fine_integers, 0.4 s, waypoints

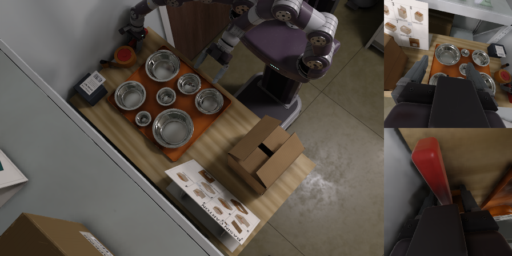R 414 -628 857, 40 -1 -92, -3 100 -2, 58. L 384 -113 1185, 84 0 -54, -1 -100 -1, 94. Base. Camera 864 403 2649, -17 -26 -95, -69 72 -7
41385,-62761,85725,-427,27322,-216,5825,38421,-11348,118514,-27531,146,-15117,9369,0,0,0

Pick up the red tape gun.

41494,-62763,85497,-442,27268,-267,1831,38477,-11292,118494,-27527,137,-15100,9369,2,-10,1
